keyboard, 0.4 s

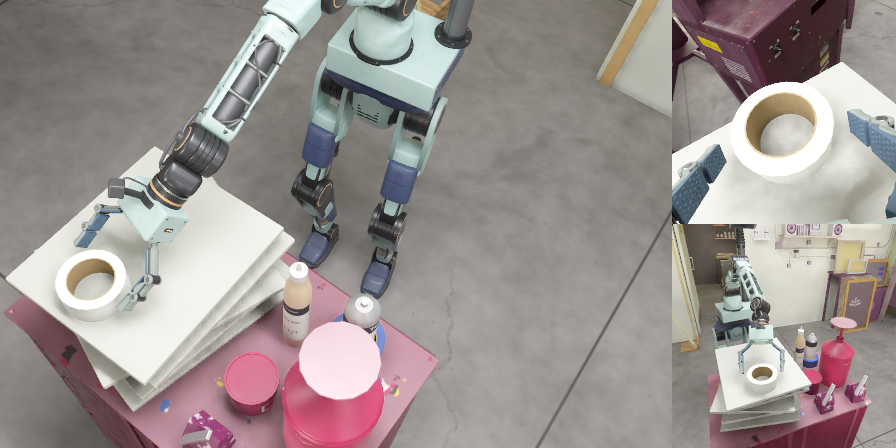R -323 1017 541, -60 64 -47, -62 1 79, 138. Camera 1259, 6 84 55, 100 -7 0

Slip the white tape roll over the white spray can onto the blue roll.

> a6 f6 s5
